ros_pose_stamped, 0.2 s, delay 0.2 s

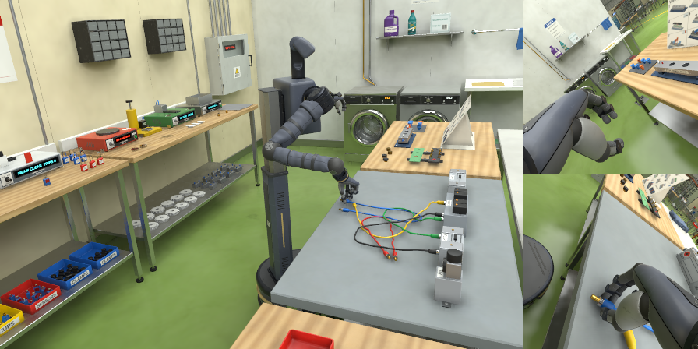R 94 -428 15, 0 0 -100, 86 52 0, 10, tips 15 32 124, 24 57 125, 7 58 125, -10 40 63, -21 40 56. L 489 409 243, 32 14 -94, -81 -47 -35, 33, tips 15 -23 124, 23 -71 125, 6 -70 126, -10 -40 66, -21 -39 59. Base. Camera -712 -2030 778, 24 91 -33, 96 -28 -8
right_pose: {position: {x: 0.0936, y: -0.4283, z: 0.0146}, orientation: {x: 0.491, y: 0.871, z: -0.001, w: 0.002}}
right_gripper: {position: 0.0099}
right_thumb: {thumb_x: 0.0148, thumb_y: 0.0324, thumb_z: 0.1242}
right_index: {index_x: 0.0236, index_y: 0.0569, index_z: 0.1254}
right_middle: {middle_x: 0.0070, middle_y: 0.0577, middle_z: 0.1252}
right_ring: {ring_x: -0.0097, ring_y: 0.0403, ring_z: 0.0627}
right_little: {little_x: -0.0209, little_y: 0.0396, little_z: 0.0562}
left_pose: {position: {x: 0.4891, y: 0.4086, z: 0.2434}, orientation: {x: -0.852, y: 0.492, z: -0.107, w: 0.145}}
left_gripper: {position: 0.0327}
left_thumb: {thumb_x: 0.0150, thumb_y: -0.0228, thumb_z: 0.1245}
left_index: {index_x: 0.0235, index_y: -0.0705, index_z: 0.1253}
left_middle: {middle_x: 0.0064, middle_y: -0.0703, middle_z: 0.1257}
left_ring: {ring_x: -0.0100, ring_y: -0.0402, ring_z: 0.0660}
left_little: {little_x: -0.0211, little_y: -0.0393, little_z: 0.0595}
base: {forward: 0.0000, left: 0.0000, turn_left: 0.000}

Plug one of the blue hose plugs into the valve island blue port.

right_pose: {position: {x: 0.0969, y: -0.4336, z: 0.0371}, orientation: {x: 0.495, y: 0.869, z: 0.000, w: 0.002}}
right_gripper: {position: 0.0000}
right_thumb: {thumb_x: 0.0178, thumb_y: 0.0616, thumb_z: 0.1125}
right_index: {index_x: 0.0209, index_y: 0.0428, index_z: 0.1196}
right_middle: {middle_x: 0.0055, middle_y: 0.0440, middle_z: 0.1183}
right_ring: {ring_x: -0.0097, ring_y: 0.0403, ring_z: 0.0585}
right_little: {little_x: -0.0209, little_y: 0.0401, little_z: 0.0532}
left_pose: {position: {x: 0.4892, y: 0.4083, z: 0.2435}, orientation: {x: -0.852, y: 0.492, z: -0.107, w: 0.145}}
left_gripper: {position: 0.0324}
left_thumb: {thumb_x: 0.0150, thumb_y: -0.0229, thumb_z: 0.1245}
left_index: {index_x: 0.0235, index_y: -0.0708, index_z: 0.1254}
left_middle: {middle_x: 0.0064, middle_y: -0.0702, middle_z: 0.1257}
left_ring: {ring_x: -0.0101, ring_y: -0.0402, ring_z: 0.0660}
left_little: {little_x: -0.0216, little_y: -0.0394, little_z: 0.0589}
